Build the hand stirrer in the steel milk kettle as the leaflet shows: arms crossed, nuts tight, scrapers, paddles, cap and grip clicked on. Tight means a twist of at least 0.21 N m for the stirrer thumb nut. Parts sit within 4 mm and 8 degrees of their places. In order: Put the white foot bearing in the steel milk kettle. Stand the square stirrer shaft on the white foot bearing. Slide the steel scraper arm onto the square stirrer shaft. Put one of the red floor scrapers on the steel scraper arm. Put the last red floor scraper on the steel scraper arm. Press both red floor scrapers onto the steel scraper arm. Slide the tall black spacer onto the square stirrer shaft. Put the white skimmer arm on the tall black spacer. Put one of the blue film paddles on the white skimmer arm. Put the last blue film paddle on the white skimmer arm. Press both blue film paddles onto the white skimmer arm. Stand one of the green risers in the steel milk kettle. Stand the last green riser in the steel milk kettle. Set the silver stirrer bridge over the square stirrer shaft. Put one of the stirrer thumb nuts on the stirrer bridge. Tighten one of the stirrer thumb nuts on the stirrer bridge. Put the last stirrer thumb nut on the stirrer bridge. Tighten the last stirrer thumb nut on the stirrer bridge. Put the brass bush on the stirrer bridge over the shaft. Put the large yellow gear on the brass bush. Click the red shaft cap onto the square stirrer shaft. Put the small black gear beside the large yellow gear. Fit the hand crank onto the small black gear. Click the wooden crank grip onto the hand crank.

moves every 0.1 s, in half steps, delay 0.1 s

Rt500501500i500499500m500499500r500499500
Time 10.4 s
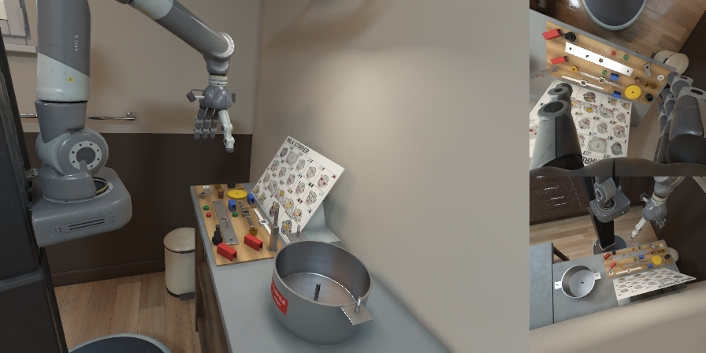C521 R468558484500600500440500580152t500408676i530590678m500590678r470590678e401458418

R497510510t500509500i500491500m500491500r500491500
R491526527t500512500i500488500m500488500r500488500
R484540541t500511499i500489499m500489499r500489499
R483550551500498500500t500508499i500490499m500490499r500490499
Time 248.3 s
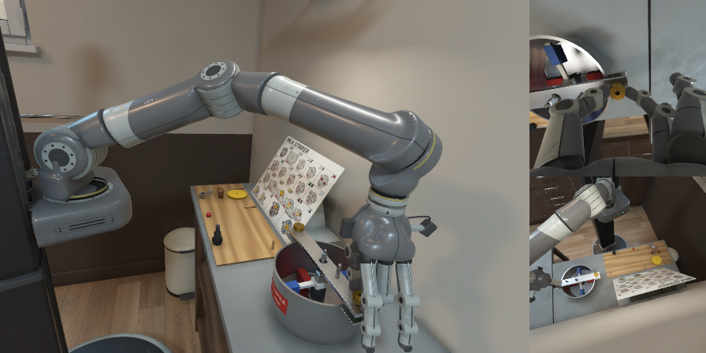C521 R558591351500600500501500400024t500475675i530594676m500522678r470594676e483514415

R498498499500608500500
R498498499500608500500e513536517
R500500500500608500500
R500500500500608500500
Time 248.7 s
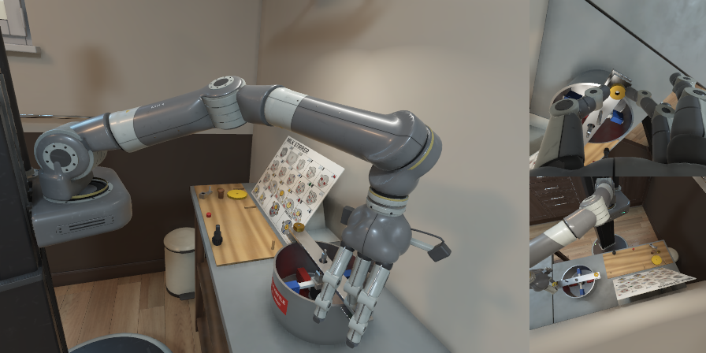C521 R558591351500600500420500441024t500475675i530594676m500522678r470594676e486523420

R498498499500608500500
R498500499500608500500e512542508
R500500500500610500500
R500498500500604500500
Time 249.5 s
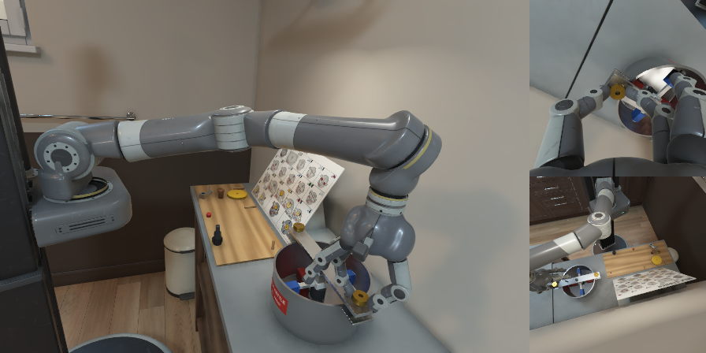C521 R558591352500600500427500569024t500475675i530594676m500522678r470594676e489536422

R500498500
hold
Rt500507498m500490496
R500494500500496500500t500502499m500496499
R500490500500488500500t500499500m500501500
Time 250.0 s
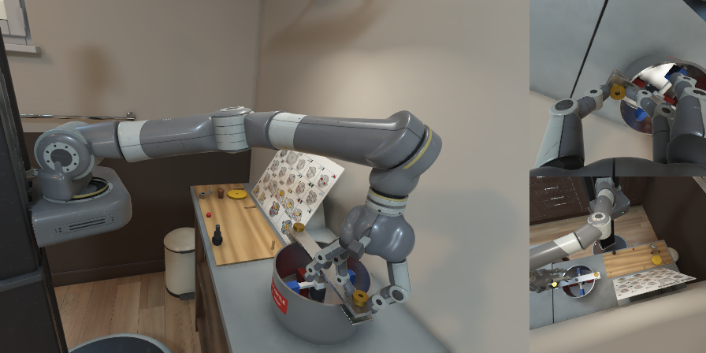C521 R558591352500600500428500569024t500475675i530594676m500522678r470594676e489536422

R498486499501472498500t500498500m500502500
R498484499501456498500t500497500m500503500
R500490500500428500500t500496500m500503500e492472498
R500494500500404500500i500514493m500504500r500513494e493470496
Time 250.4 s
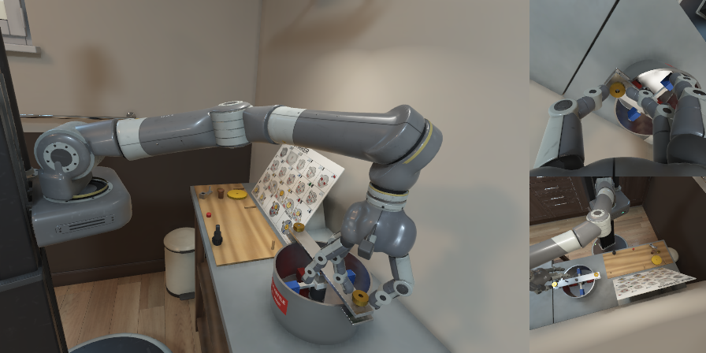C521 R557588351501600500412500547029t500473675i530594676m500525678r470594676e488530421

R499496502500394500500i500517491r500520489
R500496500500392500500i500517490
R500498500500392500500i500516489r500515490
R500500500500392500500t500499500i500514490r500511492
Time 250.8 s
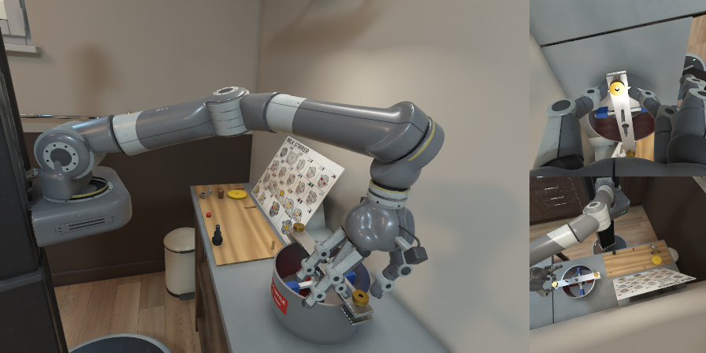C521 R558588351500600500405500467035t500470675i530612667m500529678r470612666e486522419

R500498500500392500500i500510492r500509493e487470489
R500498500498392499500r500506495
R499498502500392500500i500502498
R497498501500392500500i500503497
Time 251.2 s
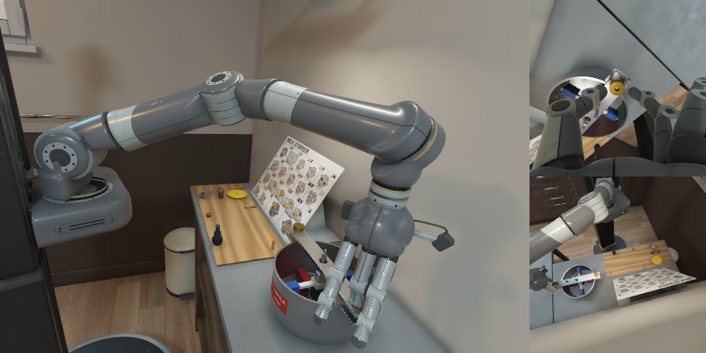C521 R558588352500600500461500408036t500469675i530622659m500529678r470623658e483514416

R498498499500392500500
R500500500500392500500e489476482
R500498500500394500500i500504496
R500498500500394500500
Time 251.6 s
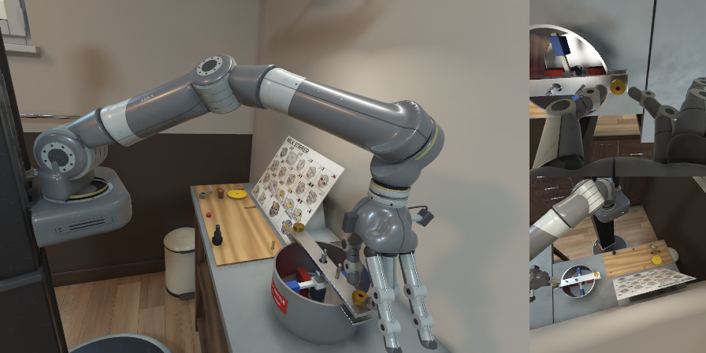C521 R558588351500600500543500410036t500469675i530622660m500529678r470624657e480508412

R500498500500392500500
R500500500500392500500e488482477
R500500500500392500500
R499500502500392500500
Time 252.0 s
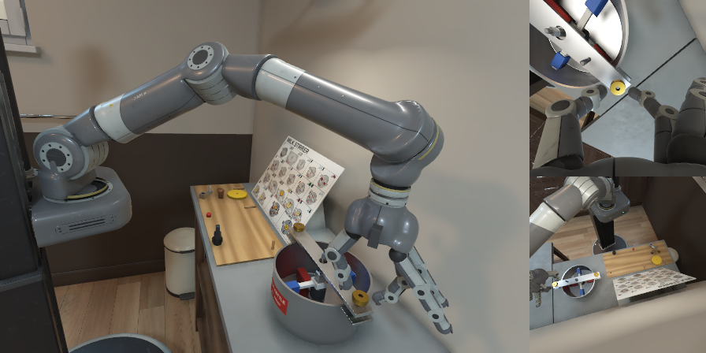C521 R558588351500600500596500471036t500469675i530622659m500529678r470624657e477503406

R498496499500392500500
R498498499500392500500
R500502500500392500500e492490480
R500506500499394502500
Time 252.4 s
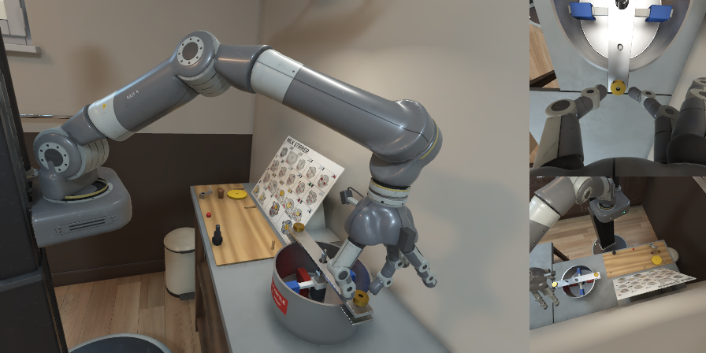C521 R557587351500600500585500552036t500469675i530622659m500529678r470624657e474500401

R500508500500394500500
R500510500500396500500
R498510499500418500500
R502510501500446500500
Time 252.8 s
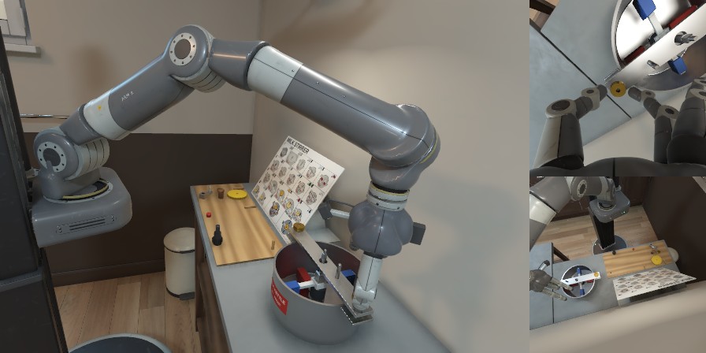C521 R557589351500600500530500595036t500469675i530622659m500529678r470624657e472498397

R502506501500474500500
hold
hold
R499498502500508500500t500503500i500503497m500496500
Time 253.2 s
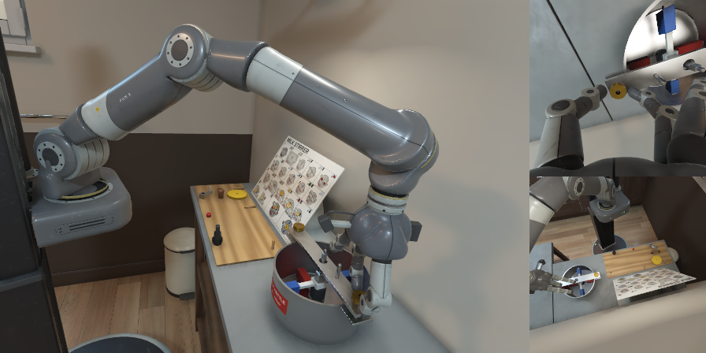C521 R558591351500600500505500600036t500469675i530622659m500529678r470624657e472498395

R500500500500514500500t500504500m500495500
R500500500500528500500m500495500
R498500499500544500500t500504501i500503497m500495500
R500500500500572500500t500504501m500495500
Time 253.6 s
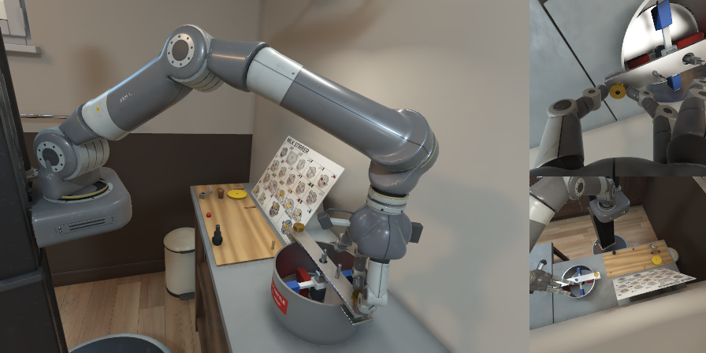C521 R558591351500600500522500598028t500473675i530621660m500524678r470624657e472499396

R500500500500596500500t500504500m500500499e512510527
R500500500500606500500t500502499m500495498
R500500500500608500500t500505498i500501499m500489496r500495504
R500500500500608500500t500508497i500497502m500483495r500493506
